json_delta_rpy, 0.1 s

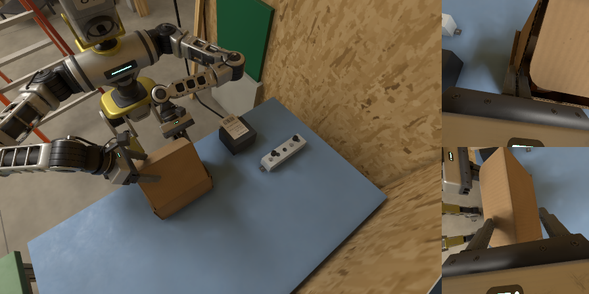R 493 -94 1090, 12 58 -80, 99 0 15, 85. L 459 52 995, 76 -1 -65, -2 -100 -1, 2. Base. Camera 829 -76 1656, -41 29 -86, 59 81 -1

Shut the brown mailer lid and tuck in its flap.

{"right": {"position": {"x": 1.7, "y": 0.1, "z": -4.4}, "rotation": {"roll": 0.0, "pitch": -2.0, "yaw": -0.1}, "grip": 0.50}, "left": {"grip": 0.00}}
